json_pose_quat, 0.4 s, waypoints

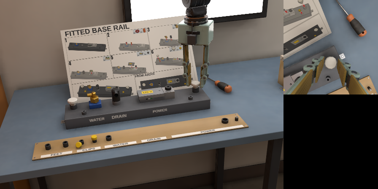R 211 -823 97, 0 0 -100, -83 55 0, 44. Base. Camera 604 395 677, -12 -89 -45, -98 17 -6
{"arm": {"position": [0.211, -0.823, 0.097], "rotation": [0.001, -0.472, 0.881, 0.001], "gripper": 0.044}, "base": [0.000, 0.000, 0.000]}

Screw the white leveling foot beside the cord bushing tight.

{"arm": {"position": [0.211, -0.824, 0.097], "rotation": [0.001, -0.469, 0.883, 0.001], "gripper": 0.031}, "base": [-0.001, 0.000, 0.000]}
